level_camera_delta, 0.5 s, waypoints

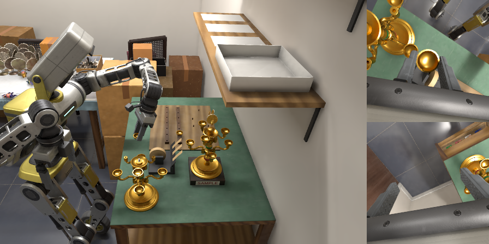R -341 618 582, 0 100 0, 21 0 98, 110. L -157 720 896, -31 94 -16, -39 2 92, 37. Base. Camera 966, 3 58 81, 100 -5 0

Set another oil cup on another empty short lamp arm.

R500500500500500500500 L487491413499518499490 B500500500
